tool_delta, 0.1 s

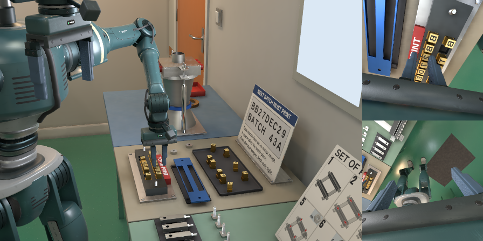R -202 229 736, 0 100 0, -46 0 -89, 110. L -70 678 1295, 0 100 0, -96 0 -26, 23. Base. Camera 749, 0 38 93, 100 0 0

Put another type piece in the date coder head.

R500500500 L500462500500500480500 B500500500
